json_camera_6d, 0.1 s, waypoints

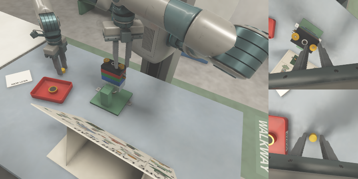R -381 -106 911, -9 67 73, 19 -71 68, 44. L -50 -100 671, -9 68 73, 96 -15 25, 31. Camera 1495, 9 -68 -73
{"right": {"position": [-0.381, -0.106, 0.911], "rotation": [-0.978, -0.200, 0.059, 0.187, -0.710, 0.679], "gripper": 0.044}, "left": {"position": [-0.050, -0.100, 0.671], "rotation": [-0.279, -0.721, 0.634, 0.956, -0.148, 0.253], "gripper": 0.031}}

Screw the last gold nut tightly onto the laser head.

{"right": {"position": [-0.382, -0.106, 0.911], "rotation": [-0.980, -0.191, 0.055, 0.176, -0.709, 0.682], "gripper": 0.044}, "left": {"position": [-0.050, -0.100, 0.670], "rotation": [-0.968, -0.231, 0.098, 0.234, -0.697, 0.678], "gripper": 0.031}}
